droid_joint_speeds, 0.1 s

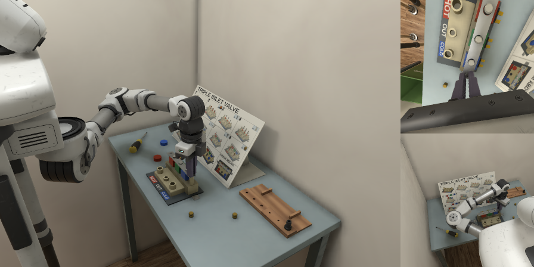R joints -54 94 73 129 76 100 165, 591 -67 89, 0 0 -100, 88 48 0, 8. Torso joints 544. Base. Camera 208 -750 646, 46 76 -47, 86 -51 1

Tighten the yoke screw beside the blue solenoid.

[0.00, 0.00, 0.00, 0.00, 0.00, 0.00, -0.01, 0.79, 0.000, 0.000, 0.000, 0.00]
